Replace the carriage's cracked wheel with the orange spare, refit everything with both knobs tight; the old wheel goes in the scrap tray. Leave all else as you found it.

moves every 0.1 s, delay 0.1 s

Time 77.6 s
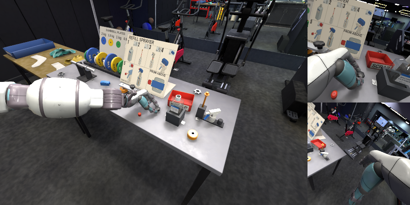C542 R631525280500600500526500597119t521486652i530630654m506630655e654514153 L501626378570571493490500401012t521465653i523420655m509444578e360553311 E515542

Lt501504500i500496500
Lt501509500i499491499m500501506
Lt500509500i498491499m500501507
Lt500505500i499494500m500500507
Lm500500508
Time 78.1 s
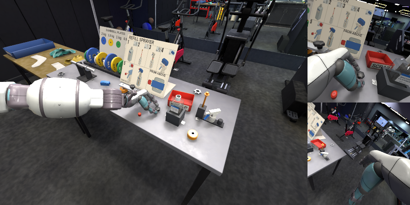C542 R631525280500600500526500597119t521486652i530630654m506630655e654514153 L501626378570571493490500401023t522472653i523413655m509445583e360553311 E515542

Lt500499500m500500507
Li500501500m500501506
Lm500500503
hold
hold
L500491499
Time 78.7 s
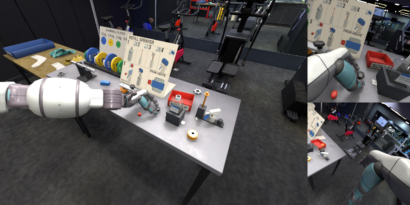C542 R631525280500600500526500597119t521486652i530630654m506630655e654514153 L501626378570571493490500401024t522473653i522411655m509446592e360553311 E515542

L500481499
L502477500501501506500
L503479500502502514500
L504481500503503518500e515466516
L504482499503503519500
